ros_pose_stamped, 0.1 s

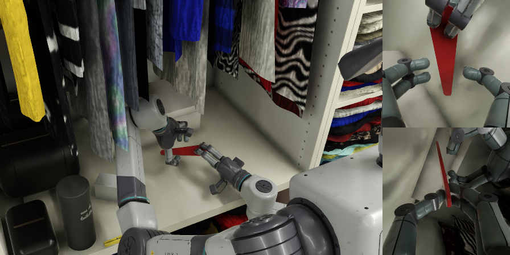R 668 63 71, 96 28 4, -17 45 87, 0, tips 0 -8 142, 12 9 145, -12 10 145. L 712 109 60, 15 -51 -85, -66 59 -47, 46, tips 0 33 129, 12 -31 130, -12 -31 130. Camera -199 585 910, 70 -39 -60, -46 -89 4
right_pose: {position: {x: 0.6682, y: 0.0628, z: 0.0707}, orientation: {x: 0.263, y: 0.641, z: 0.451, w: 0.562}}
right_gripper: {position: 0.0003}
right_thumb: {thumb_x: 0.0000, thumb_y: -0.0078, thumb_z: 0.1425}
right_index: {index_x: 0.0115, index_y: 0.0093, index_z: 0.1449}
right_middle: {middle_x: -0.0115, middle_y: 0.0099, middle_z: 0.1449}
left_pose: {position: {x: 0.7116, y: 0.1093, z: 0.0598}, orientation: {x: 0.362, y: -0.891, z: 0.273, w: 0.027}}
left_gripper: {position: 0.0462}
left_thumb: {thumb_x: 0.0000, thumb_y: 0.0327, thumb_z: 0.1293}
left_index: {index_x: 0.0115, index_y: -0.0307, index_z: 0.1304}
left_middle: {middle_x: -0.0115, middle_y: -0.0305, middle_z: 0.1302}

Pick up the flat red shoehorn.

right_pose: {position: {x: 0.6681, y: 0.0614, z: 0.0691}, orientation: {x: 0.269, y: 0.641, z: 0.449, w: 0.562}}
right_gripper: {position: 0.0000}
right_thumb: {thumb_x: 0.0000, thumb_y: 0.0071, thumb_z: 0.1348}
right_index: {index_x: 0.0115, index_y: -0.0027, index_z: 0.1392}
right_middle: {middle_x: -0.0115, middle_y: -0.0031, middle_z: 0.1393}
left_pose: {position: {x: 0.7067, y: 0.1125, z: 0.0593}, orientation: {x: 0.251, y: -0.901, z: 0.354, w: -0.005}}
left_thumb: {thumb_x: 0.0000, thumb_y: 0.0332, thumb_z: 0.1294}
left_index: {index_x: 0.0115, index_y: -0.0308, index_z: 0.1303}
left_middle: {middle_x: -0.0115, middle_y: -0.0306, middle_z: 0.1301}
